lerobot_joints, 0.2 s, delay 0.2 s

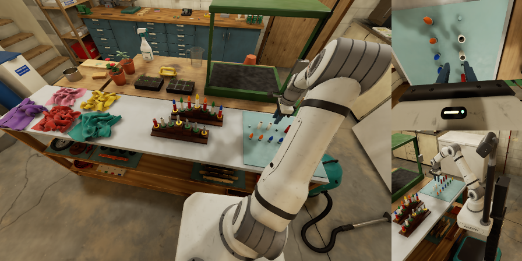R joints 22 36 95 0 50 -108, 586 -214 121, -1 1 -100, 100 -7 -1, 34. Torso joints 562. Base. Camera -1 159 707, 62 7 -79, 11 -99 0
{"j1.pos": 22.3, "j2.pos": 35.6, "j3.pos": 94.8, "j4.pos": 0.4, "j5.pos": 50.1, "j6.pos": -108.4, "grip.pos": 31, "t1.pos": 562.2, "forward.pos": 0.0, "left.pos": 0.0, "turn_left.pos": 0.0}

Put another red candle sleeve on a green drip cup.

{"j1.pos": 29.9, "j2.pos": 43.5, "j3.pos": 84.5, "j4.pos": 0.1, "j5.pos": 52.3, "j6.pos": -115.7, "grip.pos": 31, "t1.pos": 562.2, "forward.pos": 0.1, "left.pos": 0.0, "turn_left.pos": 0.0}
